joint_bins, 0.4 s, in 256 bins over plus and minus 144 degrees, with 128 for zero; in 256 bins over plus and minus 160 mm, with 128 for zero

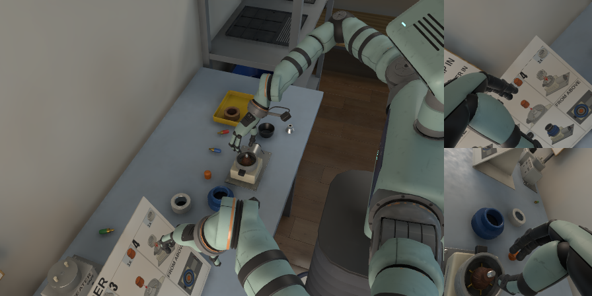R joints 69 68 -80 117 78 -44 32, 440 -140 127, 1 0 -100, 61 79 0, 30, tips 13 18 104, 19 61 106, 5 61 105. L joints -7 110 21 132 102 -70 74, 382 326 309, 0 0 -100, -100 0 0, 81, tips 13 10 103, 18 -89 104, 3 -90 105. Torso joints 314. Base. Camera 168 637 990, 28 -63 -73, -93 -37 -4

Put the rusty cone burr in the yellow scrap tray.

121 125 130 130 111 120 153 86 128 129 128 128 125 128 128 126 128 128 128 128 128 128 128 128 255 128 128 128 128 128 128 128 128 128 128 128 128 128
